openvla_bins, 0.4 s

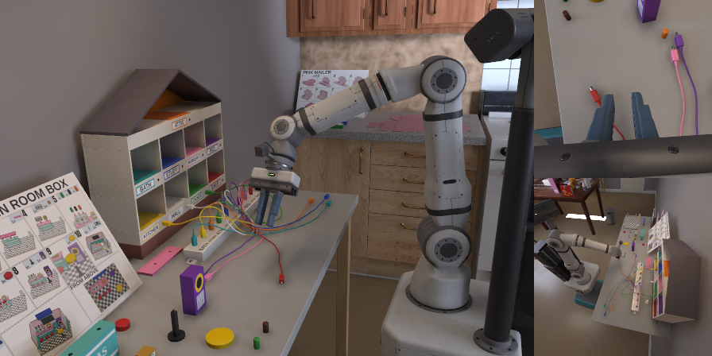R -5 100 1099, -24 95 -22, -88 -11 46, 19. Base. Camera 562, -3 -95 -31

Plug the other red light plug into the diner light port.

154 172 108 125 63 108 43 128 128 128
